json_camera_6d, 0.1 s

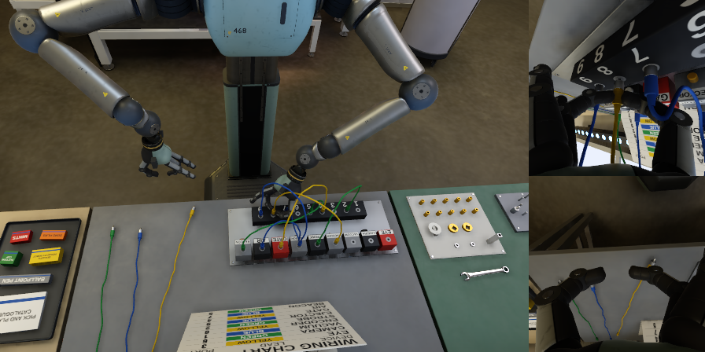R -348 -3 1107, -4 64 77, 99 -6 11, 27, tips 0 -23 129, 23 103 129, 0 22 130, -23 103 129. L 30 125 1113, -46 79 40, 75 59 -31, 7, tips 0 14 129, 23 -86 142, 0 -10 131, -23 -78 145. Base. Camera 1049, 5 -56 -83
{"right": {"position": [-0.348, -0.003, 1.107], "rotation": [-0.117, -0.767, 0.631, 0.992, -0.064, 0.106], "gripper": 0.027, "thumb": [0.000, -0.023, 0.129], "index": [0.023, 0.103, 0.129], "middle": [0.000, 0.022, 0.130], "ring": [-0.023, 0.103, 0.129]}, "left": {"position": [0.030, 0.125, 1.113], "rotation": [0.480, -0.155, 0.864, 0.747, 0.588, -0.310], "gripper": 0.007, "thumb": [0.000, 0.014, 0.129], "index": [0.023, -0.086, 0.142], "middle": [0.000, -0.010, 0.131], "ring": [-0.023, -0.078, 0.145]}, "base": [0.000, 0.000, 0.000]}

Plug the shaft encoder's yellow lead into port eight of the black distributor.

{"right": {"position": [-0.348, -0.002, 1.107], "rotation": [-0.117, -0.768, 0.630, 0.992, -0.065, 0.105], "gripper": 0.027, "thumb": [0.000, -0.023, 0.128], "index": [0.023, 0.103, 0.129], "middle": [0.000, 0.022, 0.131], "ring": [-0.023, 0.103, 0.129]}, "left": {"position": [0.032, 0.130, 1.125], "rotation": [0.481, -0.158, 0.862, 0.748, 0.587, -0.310], "gripper": 0.000, "thumb": [0.000, -0.003, 0.117], "index": [0.023, -0.087, 0.142], "middle": [0.000, 0.018, 0.110], "ring": [-0.023, -0.078, 0.145]}, "base": [0.000, 0.000, 0.000]}
